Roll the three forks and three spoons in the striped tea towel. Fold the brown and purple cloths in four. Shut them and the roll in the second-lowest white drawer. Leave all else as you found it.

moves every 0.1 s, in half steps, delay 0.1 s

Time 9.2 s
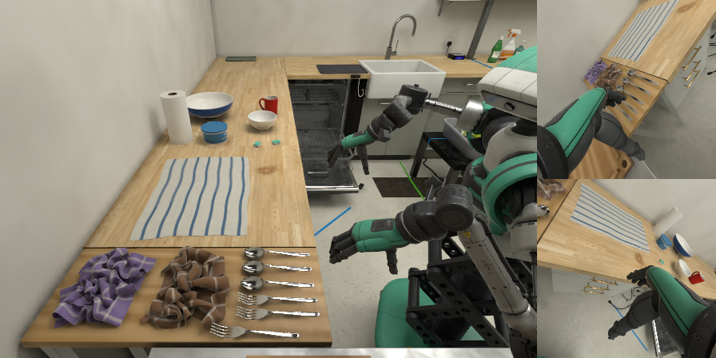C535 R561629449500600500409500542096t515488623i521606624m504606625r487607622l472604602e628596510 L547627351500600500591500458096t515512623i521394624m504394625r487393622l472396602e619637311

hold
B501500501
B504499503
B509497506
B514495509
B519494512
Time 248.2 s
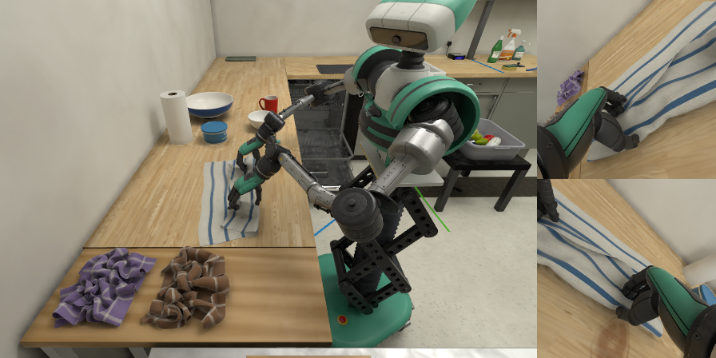C535 R476659495499600500400499493022t515525625i521562625m504562625r487562621l472590609e552608566 L478661441500600499600500507063t515488624i521398625m504421625r488423621l472397603e545609368

Rt500506500i500495500m500495500r500495500 Lt500497500m500505500r500505500
Rt500506500i500495500m500495500r500495500 Lt500497500m500505500r500505500
Rt500507499i500495500m500495500r500495500 Lm500505500r500505500
Rt500506499i500494500m500495500r500494500 Lt500497500m500505500r500505500
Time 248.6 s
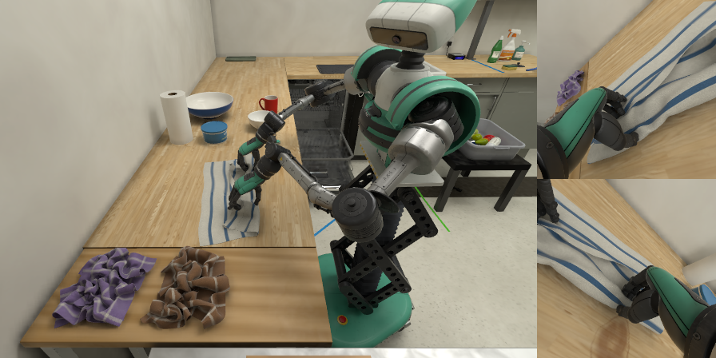C535 R476659495499600500400499493014t515528626i521558626m504556625r487558622l472590609e552608566 L478661441500600499600500507057t515484624i521398625m504427625r488429621l472397603e545609368

Rt500504499i500492499m500495500r500493499 Lm500505500r500505500
Ri500491498m500494499r500492499 Lt500498500m500505500r500505500
Ri500495498m500494499r500492499 Lt500498501m500505500r500505500
Rt500510498i500494498m500499499 Lt500497500m500506499r500505500
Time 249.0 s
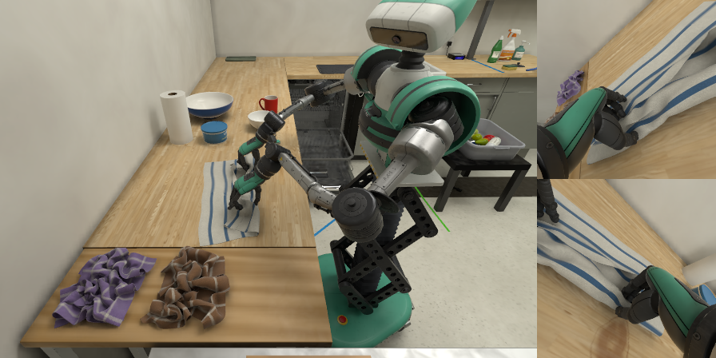C535 R476659495499600500400499493013t516524626i521554627m504550626r487553623l472590609e552608566 L478661441500600499600500507053t515483624i521398625m504432626r488435622l472397603e545609368

Rt500516497i499493498m500499499r501495499 Lm500506499r500505500
Rt500517496i499492498r501496498 Lm500506499r500505500
Rt499516496i499492497 Lm500506500r500506500
Rt499517496i500491497m500498499 L500502500t500501500m500506500r500506500
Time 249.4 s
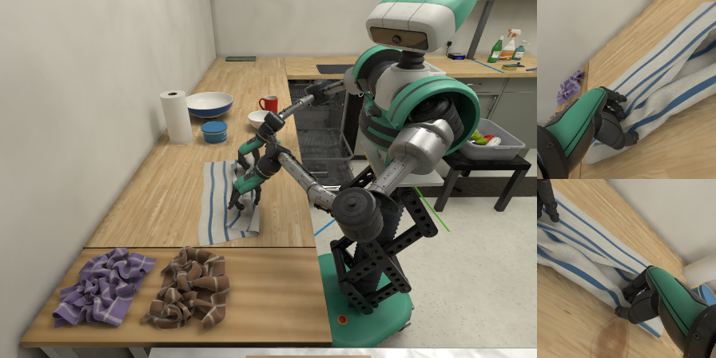C535 R476659495499600500400499493012t516525626i521554627m504550625r487551623l472590609e552608566 L478660442500600499600500507052t515483625i521398625m504436626r487439622l472397603e545609368

Rt499518496 Lm500506500r500507499
Rt500520495i499492497 Lt499500500m500507499r500508499
Rt500521495i499491497m500498499 Lt499500500m500507499r500508499
Lt499500500m500507499r500507499
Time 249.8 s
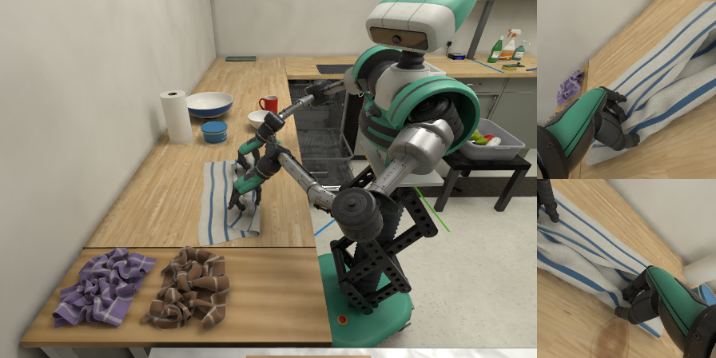C535 R476659495499600500400499493012t517524626i521552626m504549625r487550623l472590609e552608566 L478661442500600499600500507054t516488625i521398625m504441626r487444623l472397603e545609368

Lt499500500m500507499r501508499
Lt500499500m500507499
Lt500500499m500507499
Lt499500500m500507499
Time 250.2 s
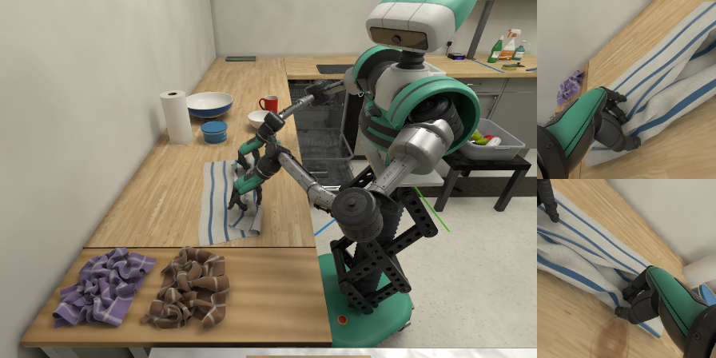C535 R476659495499600500400499493012t517524626i521552626m504549625r487551623l472590609e552608566 L478661442500600499600500507056t516493625i521398625m504447627r487450623l472397603e545609368

Lt499495500i500501500m500503498r500482500
Lt500489500i500503501m500503497r500477499
Lt500484499i500505501m501504497
hold
